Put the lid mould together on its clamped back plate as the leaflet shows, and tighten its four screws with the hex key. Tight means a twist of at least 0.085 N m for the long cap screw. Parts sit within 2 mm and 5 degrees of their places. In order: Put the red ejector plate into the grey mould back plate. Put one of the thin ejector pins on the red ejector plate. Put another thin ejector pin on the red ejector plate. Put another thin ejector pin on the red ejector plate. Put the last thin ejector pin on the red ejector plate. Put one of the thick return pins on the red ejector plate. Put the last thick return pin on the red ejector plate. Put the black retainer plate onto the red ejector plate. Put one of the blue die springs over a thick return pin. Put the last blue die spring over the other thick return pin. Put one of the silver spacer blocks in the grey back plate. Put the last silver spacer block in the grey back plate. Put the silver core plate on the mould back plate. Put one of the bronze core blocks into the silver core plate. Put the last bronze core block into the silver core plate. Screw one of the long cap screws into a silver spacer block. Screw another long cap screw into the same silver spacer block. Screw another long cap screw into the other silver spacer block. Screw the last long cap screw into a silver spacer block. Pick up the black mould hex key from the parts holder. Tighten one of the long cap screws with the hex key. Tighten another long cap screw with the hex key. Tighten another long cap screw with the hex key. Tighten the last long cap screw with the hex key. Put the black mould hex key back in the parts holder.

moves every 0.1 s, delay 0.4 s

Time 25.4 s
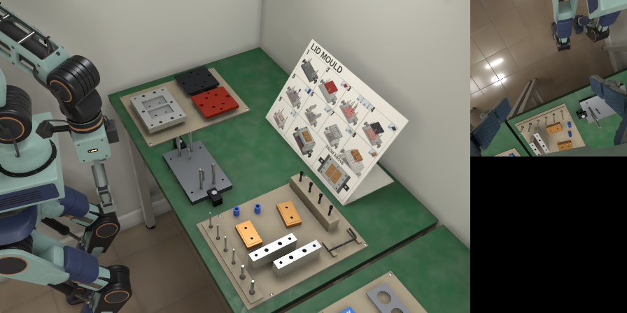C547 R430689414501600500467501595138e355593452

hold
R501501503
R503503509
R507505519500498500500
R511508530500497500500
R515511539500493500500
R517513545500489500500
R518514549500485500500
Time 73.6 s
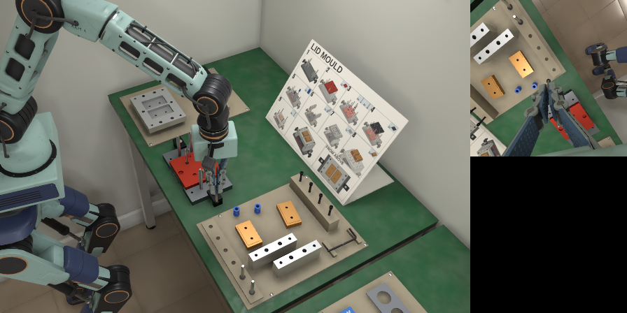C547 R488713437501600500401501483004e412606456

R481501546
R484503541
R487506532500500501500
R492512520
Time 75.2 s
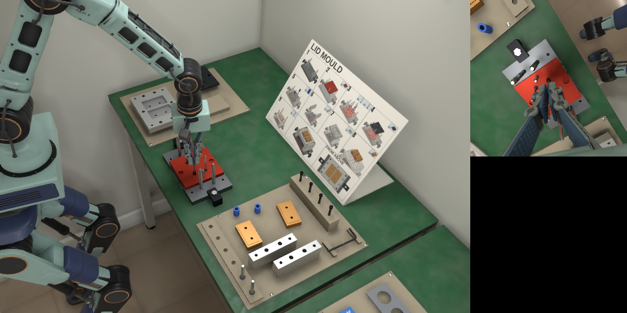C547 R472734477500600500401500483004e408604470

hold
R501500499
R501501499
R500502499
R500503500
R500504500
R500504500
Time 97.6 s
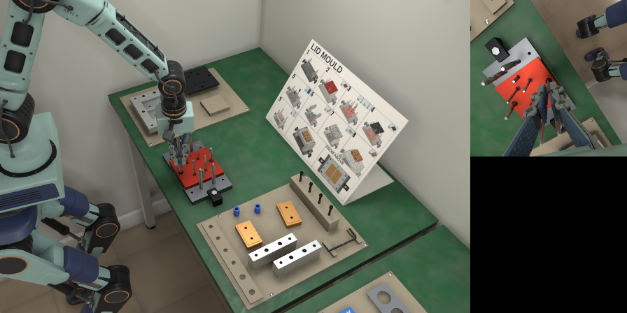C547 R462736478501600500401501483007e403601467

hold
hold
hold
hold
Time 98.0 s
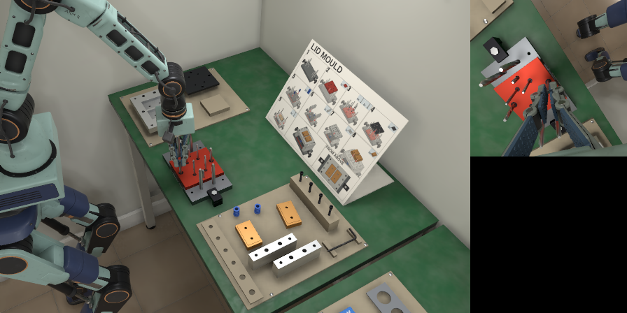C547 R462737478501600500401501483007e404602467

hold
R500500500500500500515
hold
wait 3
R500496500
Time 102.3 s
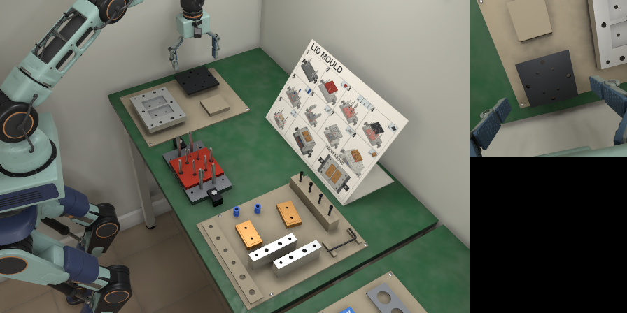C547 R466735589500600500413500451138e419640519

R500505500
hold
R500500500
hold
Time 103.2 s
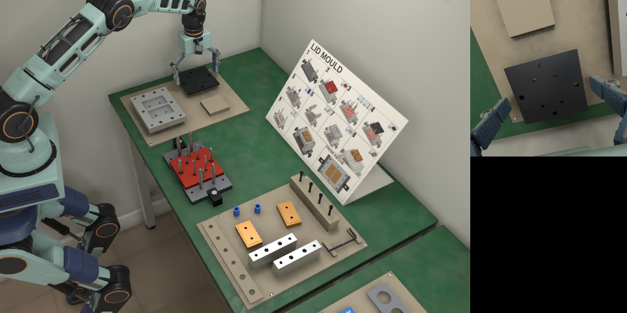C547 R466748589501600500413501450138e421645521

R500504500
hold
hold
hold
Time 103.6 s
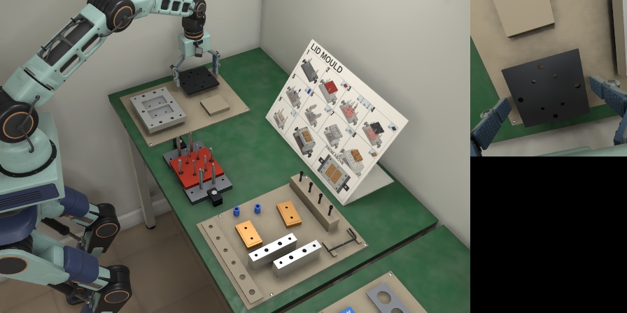C547 R466751589501600501413501451138e421646521

R500500500500500501472
hold
R500500500500500500500
hold
hold
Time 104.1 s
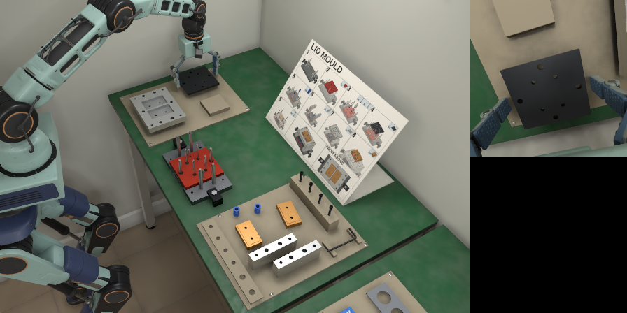C547 R466752589500600501413501451138e421647522

hold
R500497500
R500493500
R500483501
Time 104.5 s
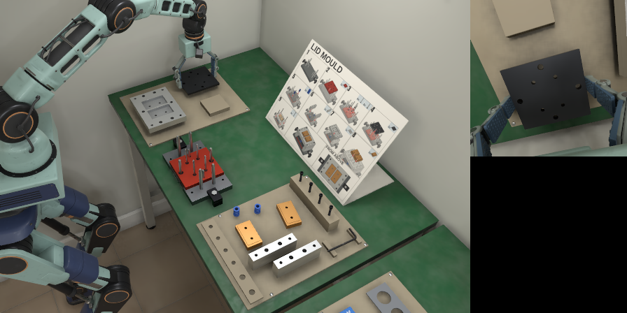C547 R466752589500600501413500451124e422647522

R500473501
R500465501
R500462500
R501465497
R501473492
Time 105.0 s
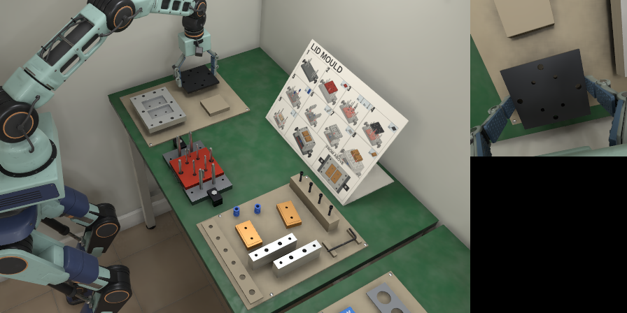C547 R466749589500600501413500451124e421645521

R501481482
R501488468
R503493457
R503496450
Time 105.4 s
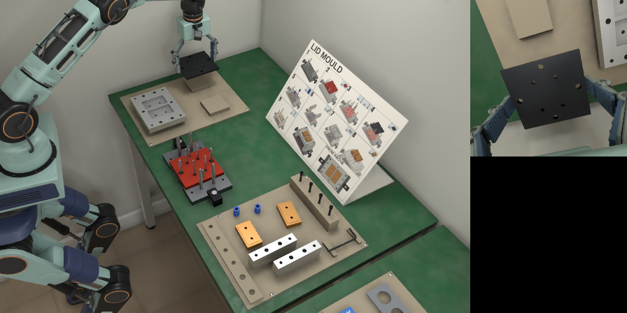C547 R466734589500600501413501451124e419639519

R502498448e494473472
R502499447
R502498447
R502498448
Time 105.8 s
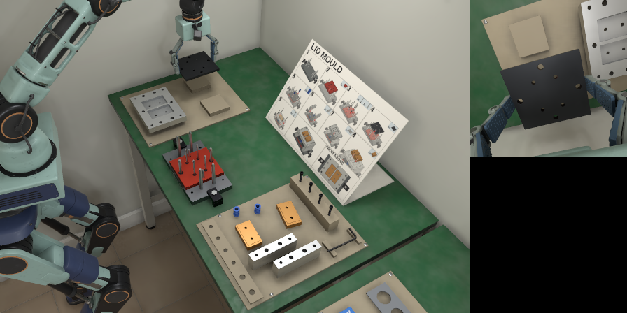C547 R467728576501600501413501451124e418628509

R502499448
R502499447
R503498448
R503498447
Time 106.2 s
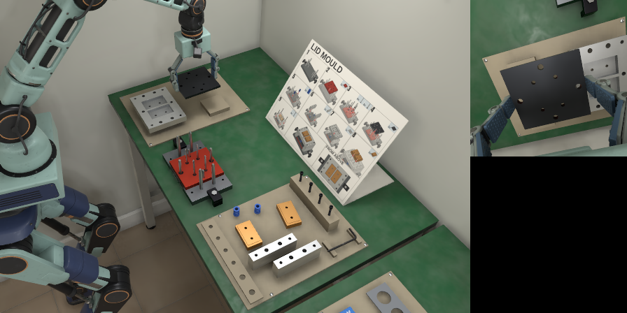C547 R469728553501600501413501451124e415616496

R502499448
R502499449
R502499448
R503499448
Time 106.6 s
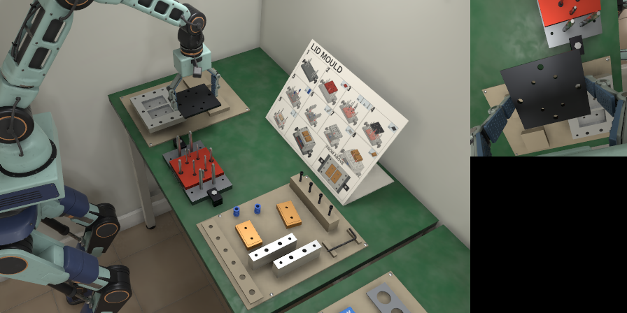C547 R470728530501600501413501451124e412609484

R503500450
R502501457
R501505467
R501509477
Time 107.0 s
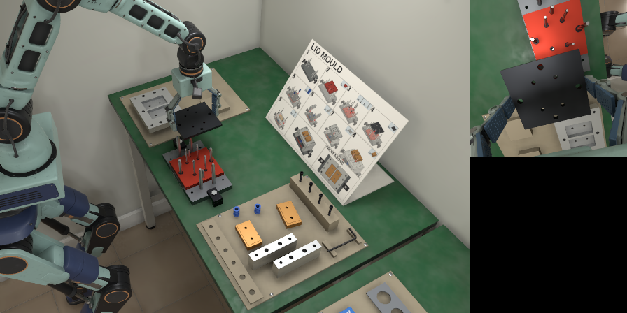C547 R471728507501600501413501451124e409605473

R500510487
R500509495
R500505499
hold
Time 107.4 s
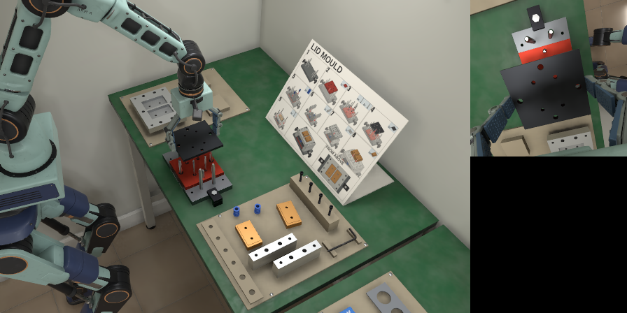C547 R472729488501600501413501451124e408603466

hold
hold
hold
hold
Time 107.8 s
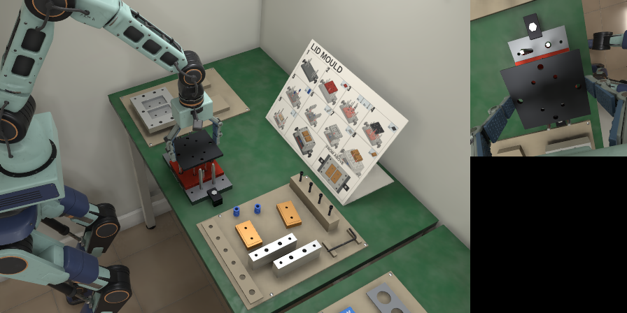C547 R472733484500600500413500451124e410605465

hold
R501500499
R501501499
R500503499
R500504500
R500504500
R499504500
R499504500
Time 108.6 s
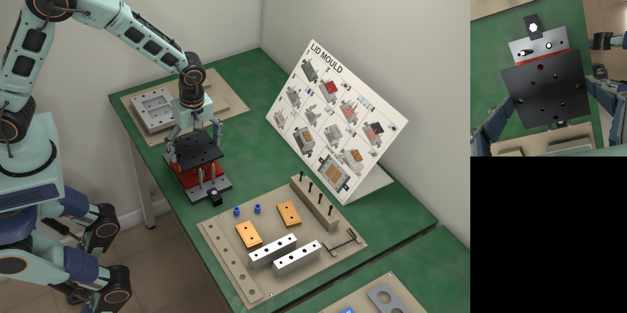C547 R473734484500600500413500451124e410605465

R500504500
R500504500
R500504500
R500504500
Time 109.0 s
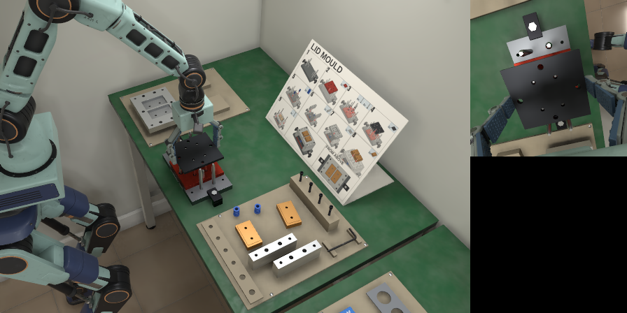C547 R473736484500600500413500451124e411606465

R500504500
R499504500
R499504500
R500504500
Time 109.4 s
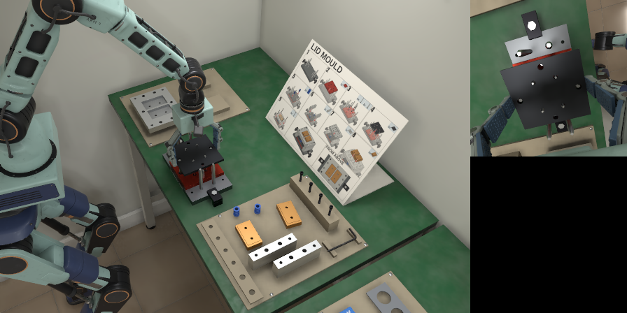C547 R473738484500600500413501451124e413606466

R501504500
R500504500
R500504500
R500504500
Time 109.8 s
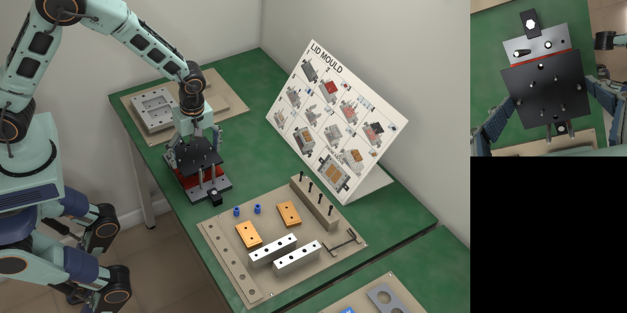C547 R472741484500600500413500451124e414607466

R500504500
R500504500
R500504500
R500504500
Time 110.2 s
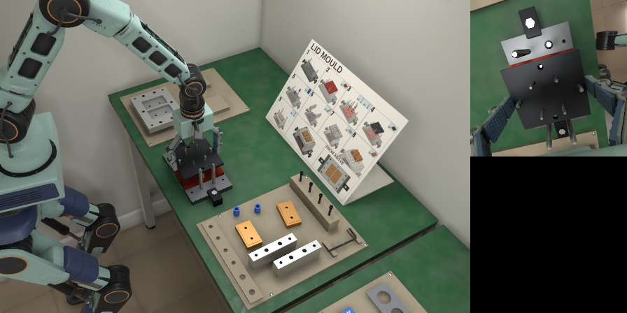C547 R473743484500600500413500451124e416608466

R499504500
R499504500
R500504500
R500504500
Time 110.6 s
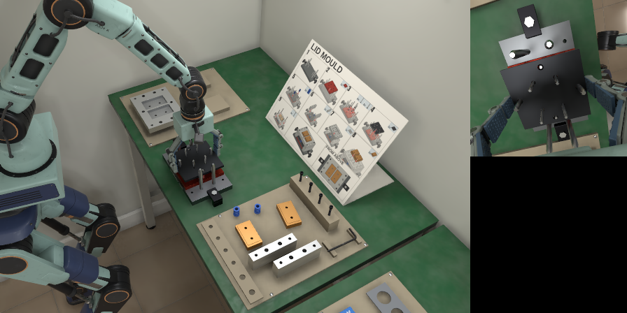C547 R473745484500600500413500451124e417609466

R500504500
R500504500
R500504500
R500504500
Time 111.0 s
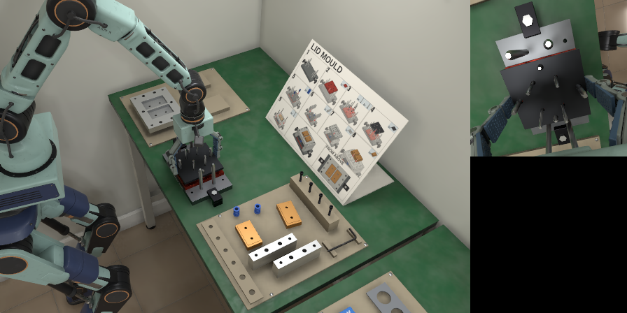C547 R473747484500600500413500451124e418610466

R500504500
R500505500
R500505500
R500499500
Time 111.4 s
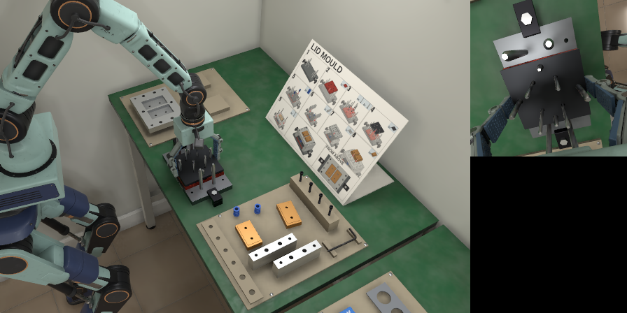C547 R473750484500600500413500451124e420611467

hold
hold
hold
hold
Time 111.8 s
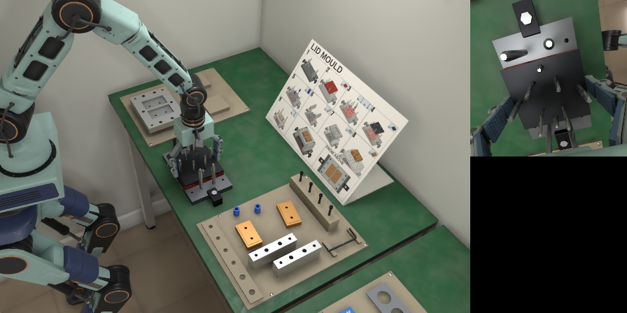C547 R473750484500600500413500451124e420612467

hold
R500500500500500500514
hold
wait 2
R500499500
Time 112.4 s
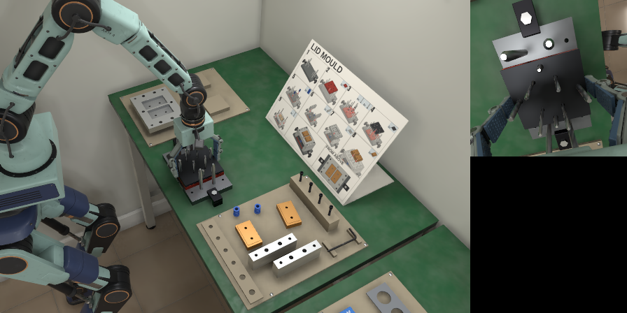C547 R473750484500600500413500451124e420612467

R500495500
R500489500
R500480500
R500471500
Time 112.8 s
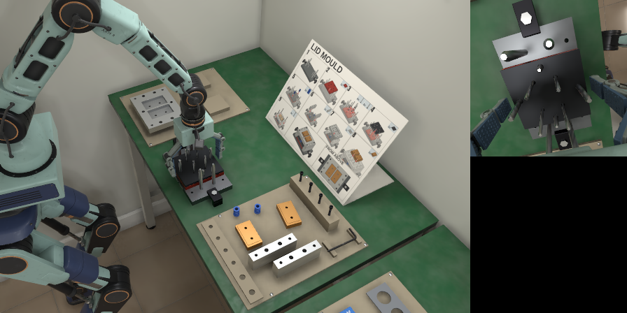C547 R473750484500600500413500451138e420612467

R500466500
R500466500
R500471500
R500478500
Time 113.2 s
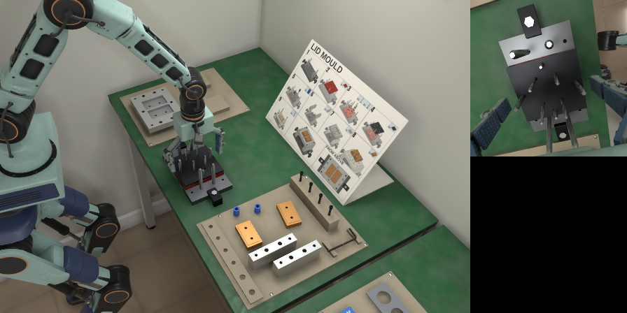C547 R473743484500600500413500451138e417609466

R500485500
R500491500
R501496500
R500499500
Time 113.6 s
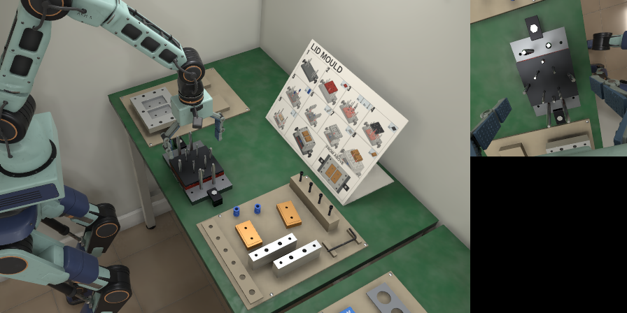C547 R473730484501600500413501451138e408604465

hold
hold
R503498497500500500460
R506496492500500500460
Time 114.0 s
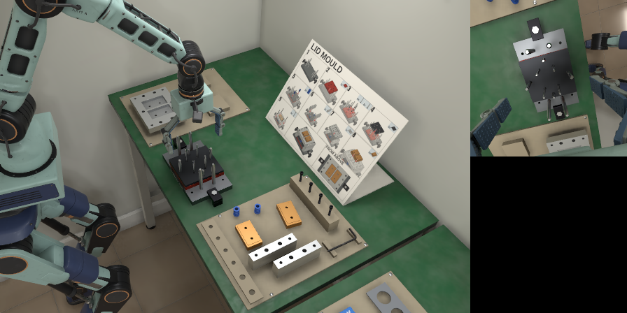C547 R473726484501600500413500451138e406602464

R512495484501500500460
R519496476501500500460
R524499468500500500460
R528500463500500500460
R531500461500500500460
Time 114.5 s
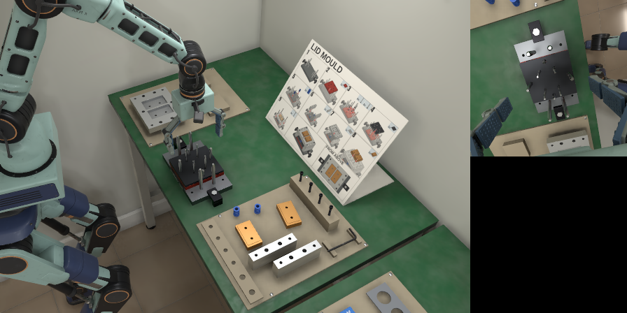C547 R474725483500600500413500451131e406603464

R530500462500500499460
R529502462499500499471
R528504463
R525510468
